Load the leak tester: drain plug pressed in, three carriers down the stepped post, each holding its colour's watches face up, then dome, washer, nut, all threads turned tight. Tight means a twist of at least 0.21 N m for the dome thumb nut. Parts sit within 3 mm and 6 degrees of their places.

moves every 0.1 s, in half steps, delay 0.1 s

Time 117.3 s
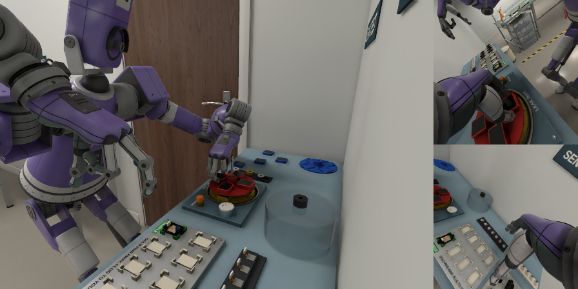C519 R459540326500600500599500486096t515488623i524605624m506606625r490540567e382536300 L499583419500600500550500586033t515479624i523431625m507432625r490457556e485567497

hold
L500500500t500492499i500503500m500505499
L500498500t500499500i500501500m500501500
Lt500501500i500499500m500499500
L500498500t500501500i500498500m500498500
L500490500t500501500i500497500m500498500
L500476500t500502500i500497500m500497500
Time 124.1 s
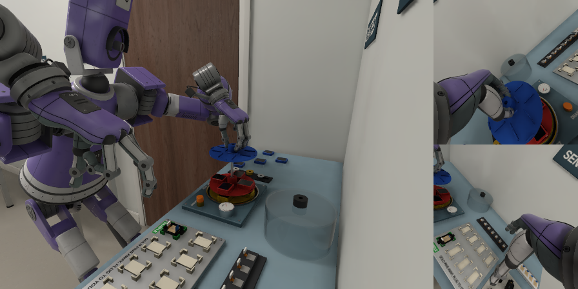C519 R459540326500600500599500486096t515488623i524605624m506606625r490540567e382536299 L509556414501600501421500561022t516472624i524435625m506436626r490457556e498547493

hold
hold
hold
L498504499497504500500
L498508499498506499500
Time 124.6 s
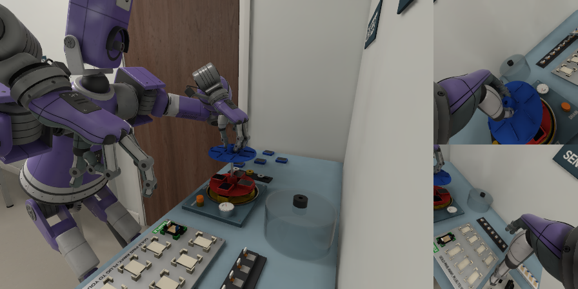C519 R459540326500600500599500486096t515488623i524605624m506606625r490540567e382536299 L509557414500600500422500562022t516472624i524435625m506436626r490457556e497547494

L499514502498504499500
L500522500t500483495i499509497
L500538500
L500556500
L500564500
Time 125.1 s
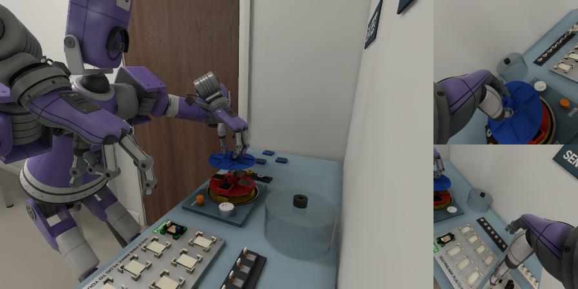C519 R459540326500600500599500486096t515488623i524605624m506606625r490540567e382536299 L509565414501600499423501563022t515473624i524436625m506436625r490457556e494551498

L498564499
L500546500
L500524500
L500510500
hold
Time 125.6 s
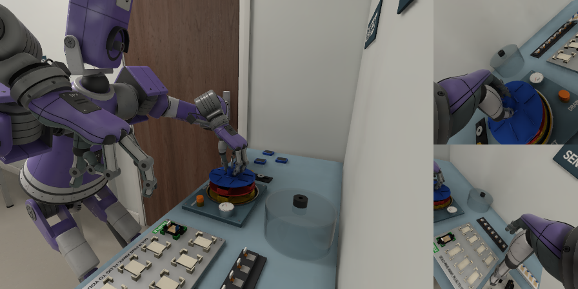C519 R459540326500600500599500486096t515488623i524605624m506606625r490540567e382536299 L509576414501600499423501563022t515473624i524436625m506436625r490457556e490555501

hold
Lt501487497i499506499m500507498
L500498500t500495499i500502499m500502499
Lt500501500i500499500m500499500
L500496500t500501500
